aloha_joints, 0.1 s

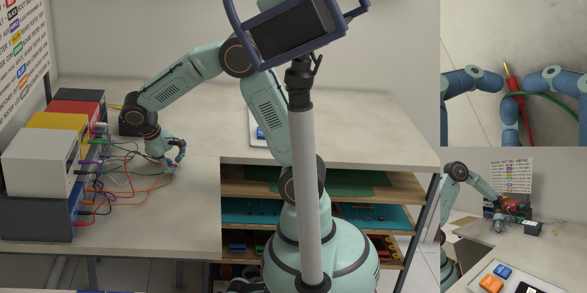R joints -3 13 107 -23 70 -35, 367 -66 858, -30 -37 -88, 57 67 -47, 20, tips 0 -20 133, 16 9 133, -15 4 128. Torso joints 115. Base. Camera -117 1117 1683, 24 -83 -51, -95 -31 6
[-0.060, 0.228, 1.861, -0.396, 1.217, -0.603, 0.14, 0.000, -0.020, 0.133, 0.016, 0.009, 0.133, -0.015, 0.004, 0.128, 0.115, 0.000, 0.000, 0.000]

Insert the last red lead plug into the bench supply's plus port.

[-0.072, 0.261, 1.824, -0.387, 1.234, -0.596, 0.16, 0.000, -0.020, 0.133, 0.016, 0.009, 0.133, -0.018, 0.010, 0.134, 0.114, 0.000, 0.000, 0.000]
